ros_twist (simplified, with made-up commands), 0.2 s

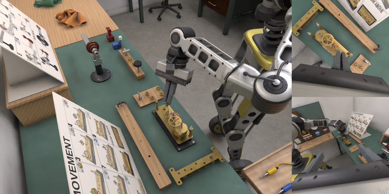R 411 -125 1195, -6 93 -35, 100 7 1, 110. L 446 290 958, 23 32 -92, 81 -59 0, 4. Base. Camera 505 815 1536, 2 -68 -73, -100 4 -6

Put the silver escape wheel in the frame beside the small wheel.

right_twist: {linear: {x: 0.000, y: 0.000, z: 0.000}, angular: {x: 0.00, y: 0.00, z: 0.00}}
right_gripper: {position: 0.110}
left_twist: {linear: {x: -0.004, y: 0.004, z: -0.056}, angular: {x: 0.00, y: 0.00, z: 0.00}}
left_gripper: {position: 0.000}
cmd_vel: {linear: {x: 0.000, y: 0.000}, angular: {z: 0.00}}
